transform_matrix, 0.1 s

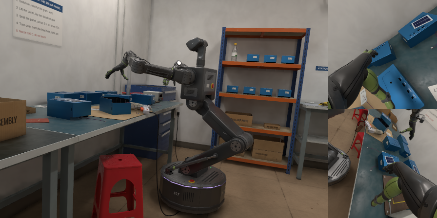R 419 -248 915, -1 0 -100, 17 99 0, 96, tips 15 -12 123, 21 106 124, 4 106 125, -13 107 122, -28 104 102. L 594 283 925, 1 0 -100, -94 -35 -1, 96, tips 15 36 106, 21 -129 107, 4 -130 108, -13 -131 104, -30 -123 86. Base. Camera -766 1735 965, 53 -84 -12, -84 -54 7
right matrix: -0.986 0.168 -0.007 0.419 0.168 0.986 0.002 -0.248 0.008 0.001 -1.000 0.915; gripper: 0.096; thumb: 0.015 -0.012 0.123; index: 0.021 0.106 0.124; middle: 0.004 0.106 0.125; ring: -0.013 0.107 0.122; little: -0.028 0.104 0.102
left matrix: 0.345 -0.939 0.007 0.594 -0.939 -0.345 -0.001 0.283 0.004 -0.006 -1.000 0.925; gripper: 0.096; thumb: 0.015 0.036 0.106; index: 0.021 -0.129 0.107; middle: 0.004 -0.130 0.108; ring: -0.013 -0.131 0.104; little: -0.030 -0.123 0.086
base: 0.000 0.000 0.000

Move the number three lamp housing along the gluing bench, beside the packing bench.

right matrix: -0.986 0.168 -0.008 0.420 0.168 0.986 0.003 -0.248 0.008 0.001 -1.000 0.915
left matrix: 0.345 -0.938 0.006 0.594 -0.939 -0.345 -0.001 0.283 0.003 -0.006 -1.000 0.925; middle: 0.004 -0.131 0.108; ring: -0.013 -0.130 0.105; little: -0.031 -0.124 0.084
base: 0.048 -0.030 -0.012
